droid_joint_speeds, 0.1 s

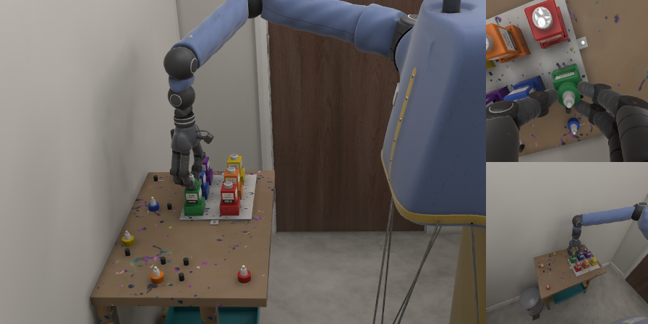R joints 101 35 -106 108 -78 5 95, 725 -151 123, 0 0 -100, 38 92 0, 24, tips 0 -23 176, 15 24 177, -15 22 177. Torso joints 723. Base. Camera 412 1325 946, 9 -88 -46, -100 -7 -6

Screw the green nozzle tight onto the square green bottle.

[0.07, 0.00, -0.05, 0.03, 0.04, 0.04, 1.65, 0.94, 0.000, 0.000, 0.000, 0.000, 0.000, 0.000, 0.000, 0.000, 0.000, -0.022, 0.000, 0.000, 0.00]
